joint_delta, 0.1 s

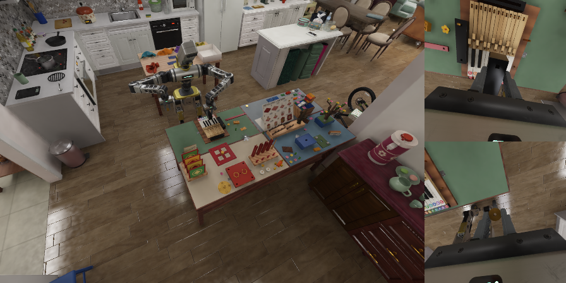R joints 105 69 -90 123 103 -99 55, 351 -270 281, 0 0 -100, 0 -100 0, 25. L joints 99 27 -101 92 98 -83 66, 467 95 203, 0 1 -100, 4 -100 -1, 36. Torso joints 454. Base. Camera 1614 -348 1407, -55 23 -80, 36 93 3

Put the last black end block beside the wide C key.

R499501500500500501499476 L477407489385501521488464 B500500500
